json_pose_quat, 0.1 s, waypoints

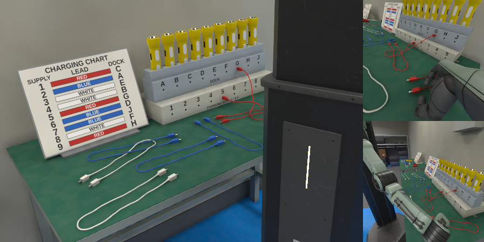R 583 297 28, -42 -8 -91, -19 98 0, 17, tips 22 31 129, 23 82 130, 8 53 90, -14 48 79. Base. Camera -892 -285 599, 67 62 -40, 66 -75 -7
{"arm": {"position": [0.583, 0.297, 0.028], "rotation": [0.216, 0.092, -0.972, 0.020], "gripper": 0.017, "thumb": [0.022, 0.031, 0.129], "index": [0.023, 0.082, 0.130], "middle": [0.008, 0.053, 0.090], "ring": [-0.014, 0.048, 0.079]}, "base": [0.000, 0.000, 0.000]}

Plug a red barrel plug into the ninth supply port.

{"arm": {"position": [0.583, 0.296, 0.027], "rotation": [0.215, 0.092, -0.972, 0.019], "thumb": [0.021, 0.030, 0.130], "index": [0.023, 0.083, 0.131], "middle": [0.008, 0.053, 0.089]}, "base": [0.000, 0.000, 0.001]}
